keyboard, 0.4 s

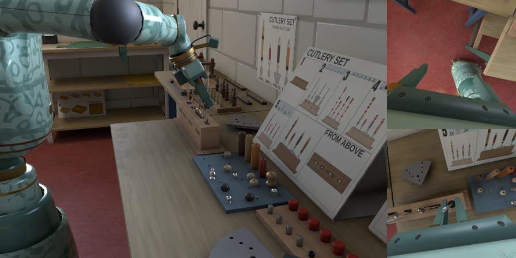R 34 271 1002, 44 89 11, 25 0 -97, 17. L -260 212 1430, 0 100 0, 24 0 -97, 110. Base. Camera 402, 0 33 94, 100 1 0

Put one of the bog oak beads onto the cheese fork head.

R> r1 e1 z14
